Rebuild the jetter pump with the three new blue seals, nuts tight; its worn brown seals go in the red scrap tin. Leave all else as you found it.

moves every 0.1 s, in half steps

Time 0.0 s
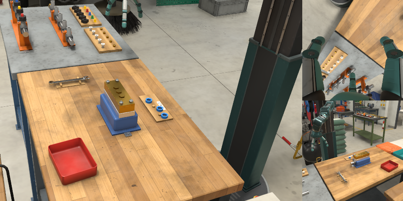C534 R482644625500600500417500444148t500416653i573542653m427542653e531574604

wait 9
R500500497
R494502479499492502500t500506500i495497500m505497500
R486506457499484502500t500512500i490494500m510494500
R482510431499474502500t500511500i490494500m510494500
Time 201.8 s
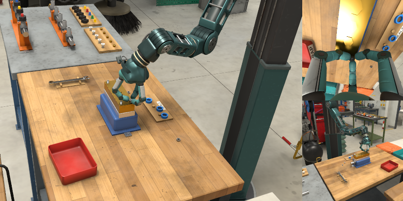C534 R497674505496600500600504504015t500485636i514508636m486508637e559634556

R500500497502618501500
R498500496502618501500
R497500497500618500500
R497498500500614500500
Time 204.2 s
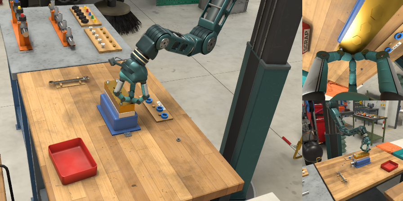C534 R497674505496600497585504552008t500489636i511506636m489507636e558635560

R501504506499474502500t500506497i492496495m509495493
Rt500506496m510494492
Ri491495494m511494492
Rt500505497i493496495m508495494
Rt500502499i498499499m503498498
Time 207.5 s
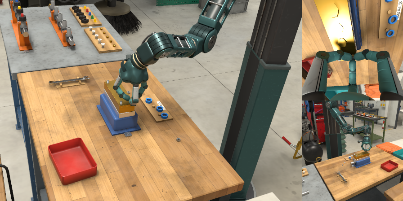C534 R497674505496600500598504483008t500488636i512507636m489506636e557631552

R501504506500380503500i495497496m506497496
R501504506499388502500
R499502504499428502500
hold
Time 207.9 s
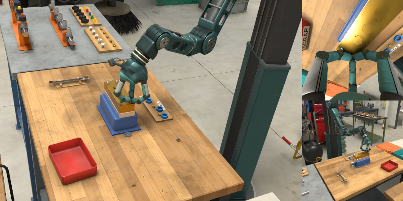C534 R497674505496600497584505554008t500488636i511506636m489506636e558636560

Rt500504498i494497497m507496495
Rt500505497i493496496
Rt500504498i495497497m506497496
Rt500501500i498499499m502499499
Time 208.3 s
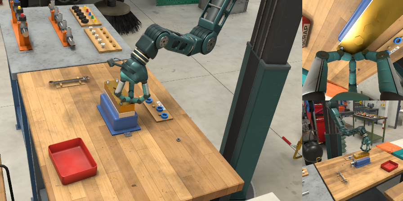C534 R497674505496600497583505555008t500488636i511506636m489506636e558636561

R499504504500506500500t500499500i501500500m499500500
R499504504500530500500t500498500i502501500m499501500
R500504503500556500500t500497500i503502500m498501500
R502502501502586501500i502501500
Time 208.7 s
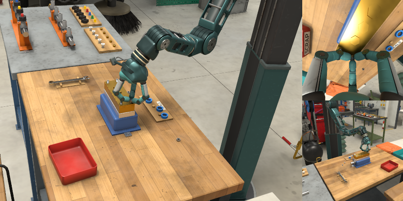C534 R497674505496600498593505536012t500486636i512507636m487507636e559635559

R500502500502608501500
R500500497500616500500
R497500497500618500500
R497498497500618500500
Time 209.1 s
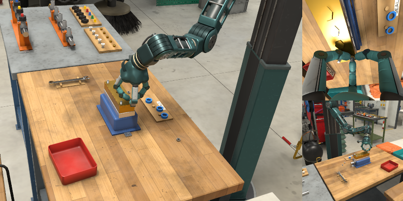C534 R497674505496600502589504454014t500485636i513508636m486508637e555627547

R497498497500616500500
R497498500502604501500
R499500502502590501500
R500500500500574500500
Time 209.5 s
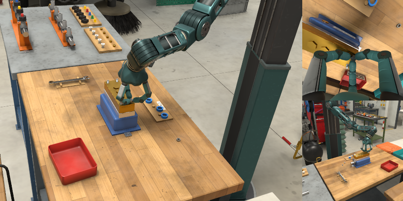C534 R497674505498600505530505405014t500485636i514508636m486508637e544611536

R502500501501542498500
R500500503501514498500
Rm499500500
hold
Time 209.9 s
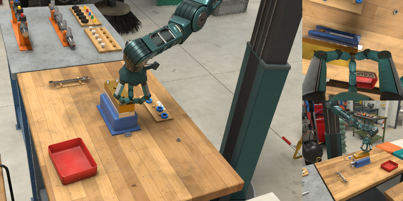C534 R497674505499600505511505401014t500485636i514508636m487508636e541604534

Rt500504501i497498501m503498501
R497502503500498500500i496498501
R499502502498488499500t500504500i496498500m504498500
R499502502498464499500t500499500i500500499m505497500
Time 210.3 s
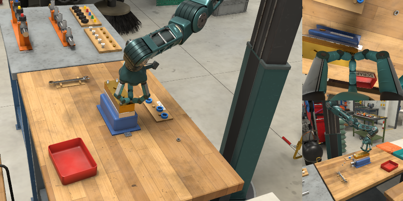C534 R497674505499600505515505401009t500488637i512507637m489507637e541605534

R500502500500436500500t500502499i497498498m503498498
R500504500500408500500t500504497i494497496m504497496
R502504501500388500500i493496496
R502502504500380500500
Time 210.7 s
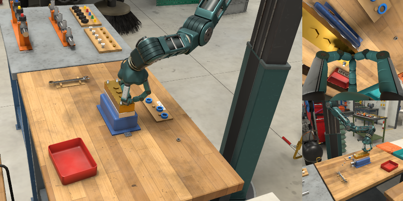C534 R497674505497600503570504429008t500488636i512507637m490506637e551621542

R502502504502378501500t500504498i493496495m505497496
R500504503500378503500i493496495m507496495
R499504504499380502500t500505498i492495495
R501504506499380502500i492495494m508495494
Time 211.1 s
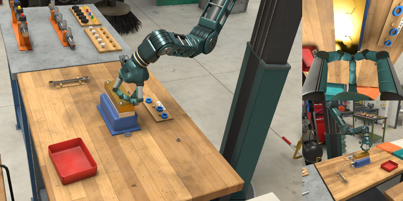C534 R497674505496600499599504511008t500489636i511506637m489506637e558633555

R499502504499394502500
R499502504499440502500t500506496i491494493m510494492
R499504504499480502500
Rt500507496i490494492m511494491
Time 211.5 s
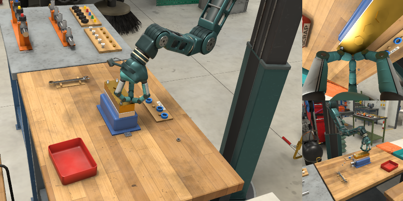C534 R497674505496600497583505556008t500489636i511506636m489506637e558636561

Ri489493492m512493491
Rt500505497i492495495m508495494
Rt500501499i498499499m502499499
R499504504500510500500t500499500i501500500m499500500
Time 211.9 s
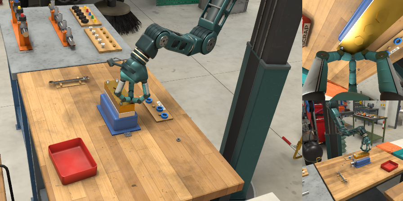C534 R497673505496600496583505555008t500488636i511506637m489506637e558636561

R500504503503536500500t500498500i502501500m499501500
R500504503503564500500t500497500m498501500
R500504500500592500500t500497500i503502500m498501500
R500502500500610500500
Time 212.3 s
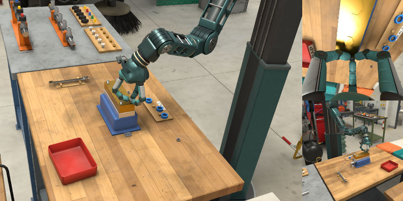C534 R497674505496600500600504503015t500485636i513508637m486508637e559634556

R500498497502618501500
R497498497502618501500m500500499
R497498497500618500500
R498498499500614500500t500500501
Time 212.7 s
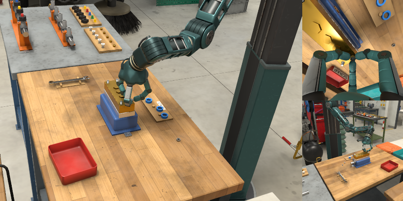C534 R497674505497600503565504425016t500484636i514508637m486508637e552623543

R498498499502602501500
R500500500500590500500
R499500502500568500500
R500500503500534500500t500499500
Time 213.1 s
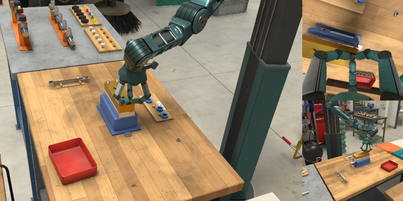C534 R496674505499600505513505401016t500484636i514508637m486508636e542606535

hold
hold
hold
hold
Rt500502500i498499500m502499500
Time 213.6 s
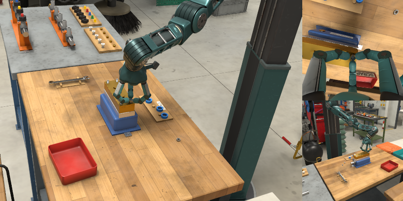C534 R497674505499600505512505401016t500483636i514508637m486508636e541605534

R500502500501496498500t500505500i496497500m504498500
R500502500501480498500
R500502500500458500500t500505500i495497500m504498501
R500502500500430500500t500500499i499499499m500500501
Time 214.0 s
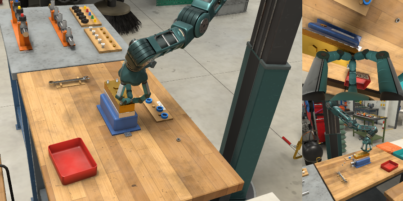C534 R497674505498600505534505406009t500488637i512507638m489506637e544609536

R500502500500404500500t500508494i487493490m511494491
R500502500500390500500t500517486i477487477m522488478
R499502502499386502500t500522480i472484467m528484467
R499502502499386502500
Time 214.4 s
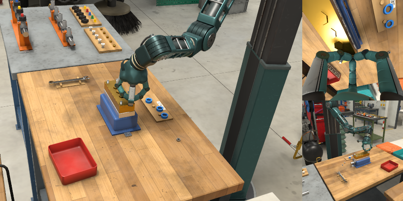C534 R497674505496600502591504460008t500489635i511506636m489506636e554626546

R500502503500386500500t500521481i472484468
R500502503500386500500
R500502503499390502500
R500500503497428503500
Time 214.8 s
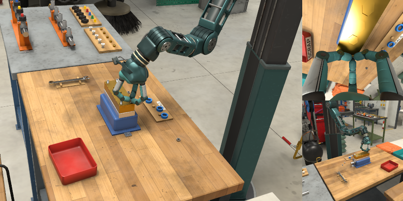C534 R497674505496600498593505537008t500489635i511506636m489506636e559635558

R499500502499472502500
hold
hold
R499500502500502500500t500517485i476486475m524486475
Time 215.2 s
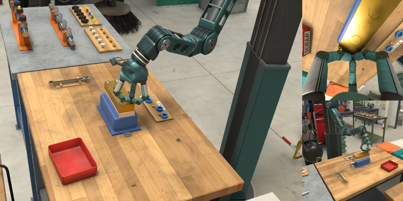C534 R497674505495600498590505542008t500489636i511506637m489506636e559636559

R499500502500510500500t500507495i489494492m511494492
R500502503500544497500t500499500i500500501m500500501
R500502503500580497500i501501500m499500500
R499502502500604497500t500498500i502501500m498501500
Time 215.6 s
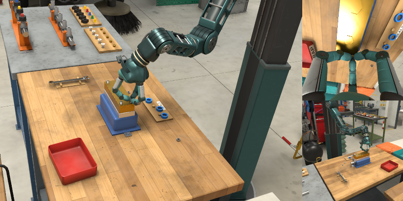C534 R497674505497600499600503502010t500487635i511507637m488507637e558634556

R498502499500616497500t500497500i503502499m498501499
R498502499500618497500t500497500i502501500
R498500499500618497500i502501500m499501499
R498498499497618497500
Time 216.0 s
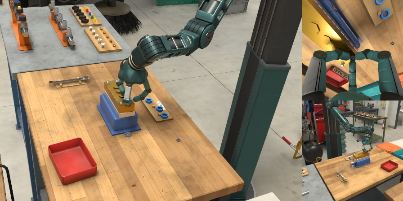C534 R497674505499600500564501423015t500484635i514508637m486508636e551623544

R498496499497610497500
R499498502498568499500t500500501
R500498503500524500500
R502500501m500500501
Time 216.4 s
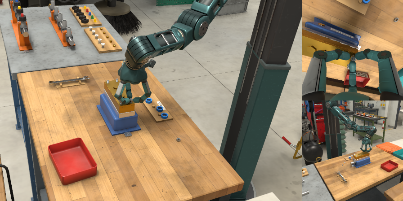C534 R497674505500600500527500404016t500484636i514508637m486508636e544613539

hold
Rt500503500i497499500m502499500
R500500497t500505500i496497500m505497500
R500500497500498500500
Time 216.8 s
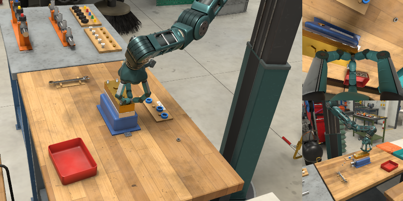C534 R497674505500600500528500404011t500487637i512507637m488507637e544613538

R500500497500496500500t500502500i500500499m504497500
R500500500500494500500t500501498i497498497m502499497
R500500500500480500500t500504496i493496494m506497494
R501502498500458500500t500505496i492495495m507496494
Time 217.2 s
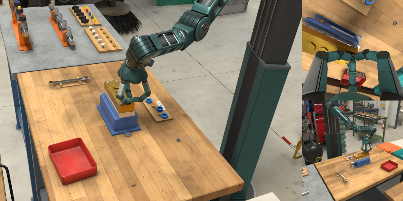C534 R497674505500600500539500408009t500488636i512507636m490506635e545614539

R501502498500428500500m506497496
R500502500500402500500t500505497
R500502500500388500500t500506496i492495494m506496496
R500502500500386500500t500507496i491494494m507496495
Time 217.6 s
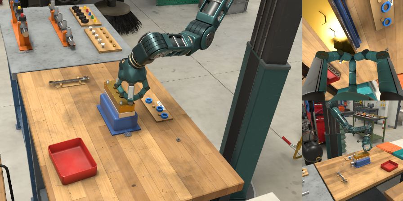C534 R497673504501600500591499458008t500488636i511506636m490506635e553625546

R500504500500386500500t500507495i491494493m508495494
R499504502499386502500i491494493
R499504502499386502500i491494493
R499502502499394502500
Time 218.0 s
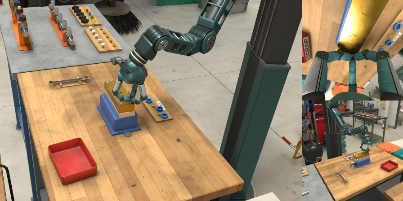C534 R497673505500600501592499540008t500488636i511506636m490506635e557633556

R497500500499434502500
R497498500498476499500
R500496500
R500492500500500500500
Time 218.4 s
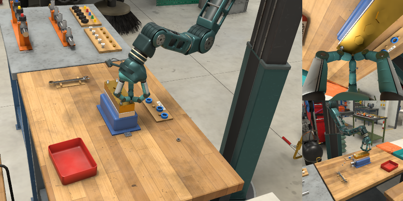C534 R497673505500600500582500558008t500488636i511506636m490506635e556634559

R500488500t500506496i492494494m506496495
R500486500t500505497i494495496m505497497
R500486500i494495496
R500490500i494495495
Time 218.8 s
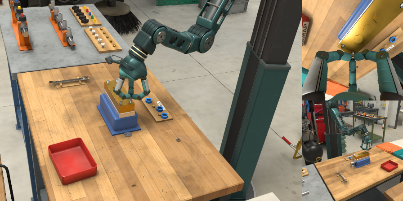C534 R497670505500600500582500558008t500488636i511506636m490506636e556634558

R500494500i494495495
Ri494495495
Ri494495494
Ri493495494m505496496
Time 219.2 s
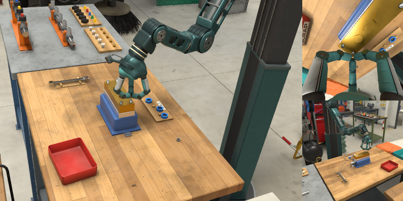C534 R497669505500600500582500558008t500488636i511506636m490506636e555634558

Ri493494494m506496496
Ri493494494
Rt500506496i493494494
Ri493494494m506496495
R500498500i493494494m506496495
Ri492494494m507495495
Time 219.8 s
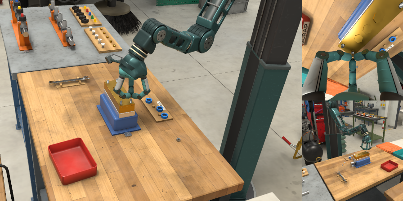C534 R497669505500600500582500558008t500488636i511506636m490506636e555634558

Ri492494494m507495495
Ri492494494m507495495
R510500500i492493493m507495495
R526498500i492493493m507495495
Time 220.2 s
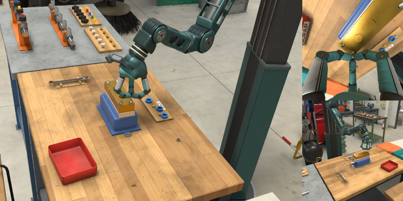C534 R497669504500600500582500558008t500488636i511506636m490506636e556634558

R547506500i492493493m507495495
R567524498i492493493m506495495
R579542498i492493493m506495495
R585550497i492493493m506495495
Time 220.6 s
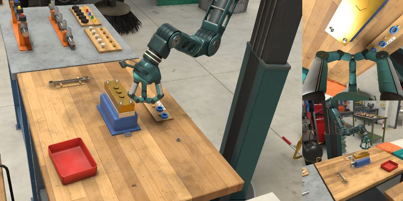C534 R511674504500600500582500558008t500488636i511506636m490506636e565639562

R582556498i492493493m506495495
R577562498i492493493m507495495
R574568499i492493493m507495495
R567572498t500507495i492493492m507495494
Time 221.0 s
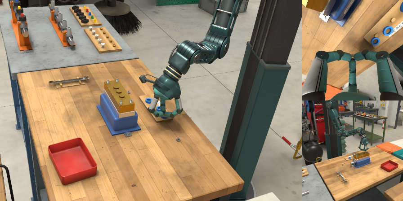C534 R528687504500600500582500558008t500488636i511506636m490506636e576644569

R552570499i492493492m507495494
R533562501i492493493m507495495
R516550500i492493493m507495495
R506536499i492493493m507495495
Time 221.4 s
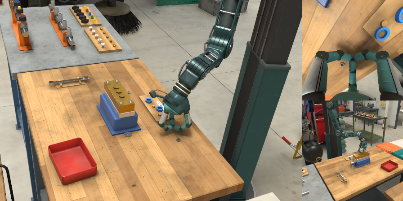C534 R536701504500600501582500557008t500488636i511506636m490506636e580645573

R501522498i492492493m507495495
R500510500i492492493m507495495
Ri492492492m507494494
Ri492492492m507494494
